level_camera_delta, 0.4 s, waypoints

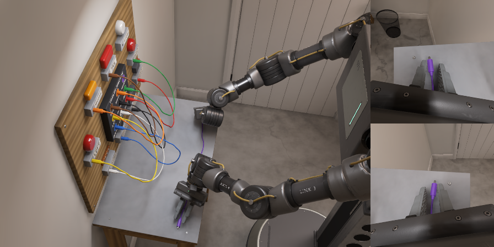R 98 1310 1145, -11 65 75, 99 0 14, 23. L -2 1311 624, -39 64 -66, -86 0 51, 23. Base. Camera 2198, 1 78 63, 100 -1 0

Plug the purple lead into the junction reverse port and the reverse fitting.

R500514504500500500500 L499514497500501500500 B501500500
